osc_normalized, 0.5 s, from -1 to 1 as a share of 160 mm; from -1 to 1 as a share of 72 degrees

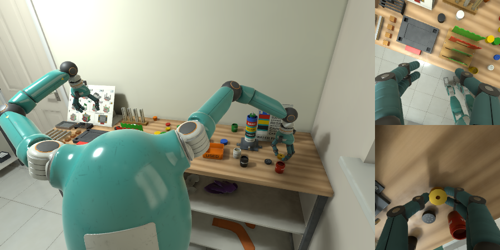R 223 -720 31, 0 -1 -100, -89 -46 0, 27, tips 0 -23 145, 12 21 147, -12 21 147. L 546 244 284, 25 -5 -97, -16 -99 1, 70, tips 0 44 145, 12 -43 146, -12 -43 146. Base. Camera -528 -148 708, 87 -11 -49, -16 -99 -6

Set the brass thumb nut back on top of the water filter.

[0.172, 0.247, 0.529, 0.002, 0.003, 0.118, 0.81, 0.000, 0.009, -0.003, 0.000, 0.000, 0.000, 0.000, -0.007, -0.007, 0.000, 0.000, 0.000, 0.000, 0.000, 0.000, -0.11, 0.000, 0.000, 0.000, 0.000, 0.000, 0.000, 0.000, 0.000, 0.000, 0.000, 0.000, 0.000]
